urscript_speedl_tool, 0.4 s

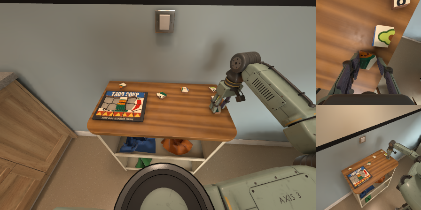R 314 464 403, -1 100 0, 97 1 24, 47. Base. Camera 1340, 0 75 66, 100 0 0

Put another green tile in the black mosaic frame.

speedl(in_tool([0.003, -0.010, -0.067, 0.00, 0.00, 0.00]), a=5)
rq_move(165)
set_base([0.000, 0.000, 0.000])
